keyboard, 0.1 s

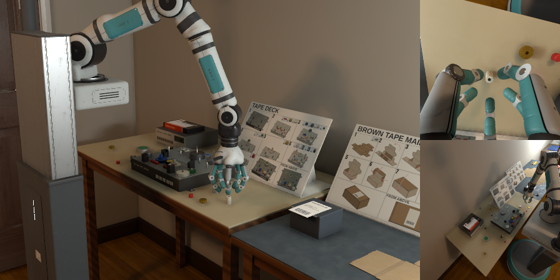R 65 624 1681, 0 100 1, 7 -1 100, 47, tips 0 -30 147, 31 -10 146, 19 26 147, -19 26 147, -29 -10 147. Base. Camera 1484, 0 26 96, 100 0 0

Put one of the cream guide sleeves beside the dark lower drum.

> a1 f10 x8 thumb 0 3 0 index 2 -1 0 middle -1 -2 0 ring 1 -2 0 little 3 1 0
